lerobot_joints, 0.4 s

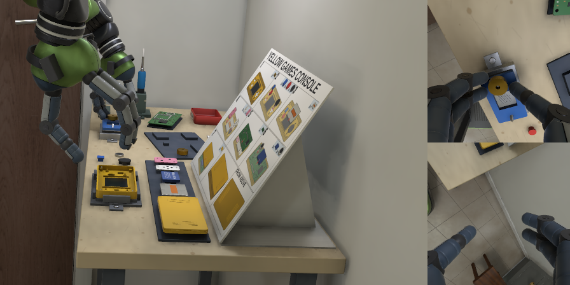R joints -12 -5 105 9 -112 13, 455 -121 189, 44 10 -89, 90 -3 44, 59, tips 0 -38 145, 12 38 147, -12 38 147. L joints 81 10 62 41 -74 82, 214 623 45, -1 -1 -100, 100 -8 -1, 27, tips 0 22 145, 12 -22 146, -12 -22 147. Torso joints 832. Base. Camera 761 -966 443, -17 95 -26, 97 20 9
{"right_j1.pos": -12.4, "right_j2.pos": -5.1, "right_j3.pos": 105.2, "right_j4.pos": 9.0, "right_j5.pos": -112.4, "right_j6.pos": 13.4, "right_grip.pos": 47, "right_thumb_x.pos": 0.0, "right_thumb_y.pos": -38.5, "right_thumb_z.pos": 145.1, "right_index_x.pos": 11.5, "right_index_y.pos": 37.9, "right_index_z.pos": 146.6, "right_middle_x.pos": -11.5, "right_middle_y.pos": 37.9, "right_middle_z.pos": 146.6, "left_j1.pos": 81.0, "left_j2.pos": 9.8, "left_j3.pos": 62.3, "left_j4.pos": 41.3, "left_j5.pos": -74.0, "left_j6.pos": 82.3, "left_grip.pos": 21, "left_thumb_x.pos": 0.0, "left_thumb_y.pos": 22.2, "left_thumb_z.pos": 145.4, "left_index_x.pos": 11.5, "left_index_y.pos": -21.6, "left_index_z.pos": 146.2, "left_middle_x.pos": -11.5, "left_middle_y.pos": -21.7, "left_middle_z.pos": 146.5, "t1.pos": 831.6, "forward.pos": 0.0, "left.pos": 0.0, "turn_left.pos": 0.0}

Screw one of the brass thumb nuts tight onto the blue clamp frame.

{"right_j1.pos": -12.4, "right_j2.pos": -5.1, "right_j3.pos": 105.3, "right_j4.pos": 9.0, "right_j5.pos": -112.5, "right_j6.pos": 13.4, "right_grip.pos": 47, "right_thumb_x.pos": 0.0, "right_thumb_y.pos": -38.8, "right_thumb_z.pos": 145.1, "right_index_x.pos": 11.5, "right_index_y.pos": 38.8, "right_index_z.pos": 146.4, "right_middle_x.pos": -11.5, "right_middle_y.pos": 38.8, "right_middle_z.pos": 146.4, "left_j1.pos": 75.9, "left_j2.pos": 0.5, "left_j3.pos": 73.6, "left_j4.pos": 25.1, "left_j5.pos": -40.0, "left_j6.pos": 140.7, "left_grip.pos": 18, "left_thumb_x.pos": 0.0, "left_thumb_y.pos": 23.7, "left_thumb_z.pos": 145.1, "left_index_x.pos": 11.5, "left_index_y.pos": -17.7, "left_index_z.pos": 146.2, "left_middle_x.pos": -11.5, "left_middle_y.pos": -16.7, "left_middle_z.pos": 146.6, "t1.pos": 831.6, "forward.pos": 0.1, "left.pos": 0.1, "turn_left.pos": 0.0}
